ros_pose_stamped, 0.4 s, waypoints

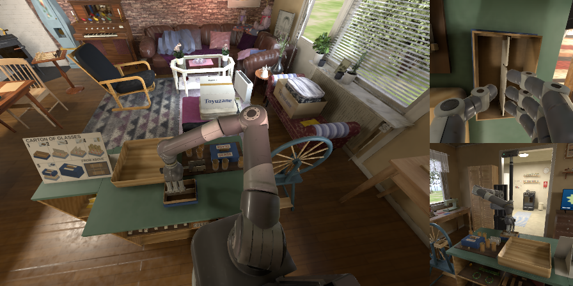R 470 215 96, -15 2 -99, -97 16 16, 13, tips 0 -19 176, 30 17 178, 0 17 178, -30 17 178. Base. Camera 31 134 915, 63 -20 -75, -29 -96 0
pose: {position: {x: 0.4697, y: 0.2146, z: 0.0957}, orientation: {x: 0.645, y: -0.760, z: -0.058, w: 0.053}}
gripper: {position: 0.0127}
thumb: {thumb_x: 0.0000, thumb_y: -0.0191, thumb_z: 0.1759}
index: {index_x: 0.0303, index_y: 0.0169, index_z: 0.1779}
middle: {middle_x: 0.0000, middle_y: 0.0168, middle_z: 0.1778}
ring: {ring_x: -0.0303, ring_y: 0.0167, ring_z: 0.1777}
base: {forward: 0.0000, left: 0.0000, turn_left: 0.000}

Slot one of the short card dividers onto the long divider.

pose: {position: {x: 0.5066, y: 0.1869, z: 0.1025}, orientation: {x: 0.645, y: -0.760, z: -0.058, w: 0.054}}
gripper: {position: 0.0128}
thumb: {thumb_x: 0.0000, thumb_y: -0.0190, thumb_z: 0.1759}
index: {index_x: 0.0303, index_y: 0.0170, index_z: 0.1778}
middle: {middle_x: 0.0000, middle_y: 0.0169, middle_z: 0.1778}
ring: {ring_x: -0.0303, ring_y: 0.0168, ring_z: 0.1777}
